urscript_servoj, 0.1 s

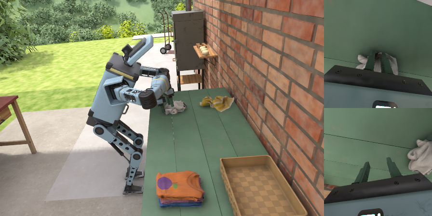R joints 128 55 -87 129 -90 97 -127, 425 -240 952, 15 -9 -98, -33 93 -13, 48. L joints 106 9 -96 117 63 -93 109, 365 -25 795, 20 1 -98, 0 100 1, 17. Torso joints 365. Base. Camera 381 -1815 1717, -1 89 -45, 100 -3 -9
servoj([2.2393, 0.9669, -1.5221, 2.2551, -1.5729, 1.6882, -2.2129]) # right
rq_move(143) # right
servoj([1.8527, 0.1533, -1.6785, 2.0347, 1.1008, -1.6222, 1.8937]) # left
rq_move(215) # left
set_torso([0.365])
set_base([0.000, 0.000, 0.0000])

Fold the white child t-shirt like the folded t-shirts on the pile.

servoj([2.2394, 0.9665, -1.5221, 2.2538, -1.5728, 1.6883, -2.2138]) # right
servoj([1.8484, 0.1570, -1.6818, 2.0317, 1.0997, -1.6164, 1.8891]) # left
rq_move(220) # left
set_base([0.000, 0.000, -0.0001])
